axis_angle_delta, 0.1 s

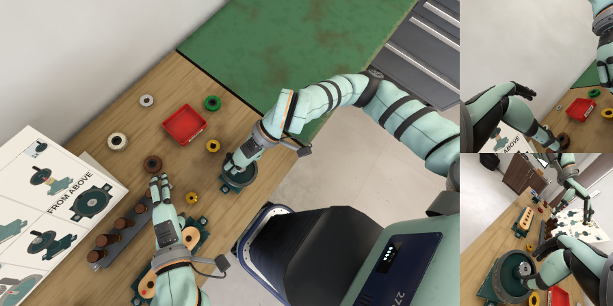R 435 -26 143, 0 1 -100, 30 95 0, 40, tips 13 13 105, 18 65 105, 3 66 105. L 499 142 212, 42 -39 -82, -78 32 -54, 81, tips 13 10 103, 18 -89 104, 3 -90 105. Base. Camera 399 123 710, 13 -26 -96, -77 -64 6

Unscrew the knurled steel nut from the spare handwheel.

right position: 0.2 -0.1 -2.2; rotation: -0.05 0.03 1.00 4.8; gripper: 4.1; thumb: 0.0 -0.1 0.0; index: 0.0 0.0 0.0; middle: 0.0 -0.1 0.0
left position: 0.0 0.0 0.0; thumb: 0.0 0.0 0.0; index: 0.0 0.0 0.0; middle: 0.0 0.0 0.0
base: 0.0 0.0 0.0
